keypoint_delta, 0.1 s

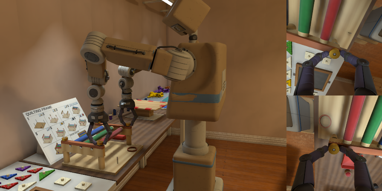R -101 401 1307, 0 100 0, -96 0 28, 28, tips 0 -23 146, 0 21 146. L -213 400 1028, 0 100 0, 100 0 0, 28, tips 0 23 146, 0 -22 146. Base. Camera 548, -1 18 98, 100 3 0

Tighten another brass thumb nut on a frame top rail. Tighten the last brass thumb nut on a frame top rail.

R501500500508499497491500503t500496500i500505500 L500500500510500500492500500t500504500i500495500 B500500500
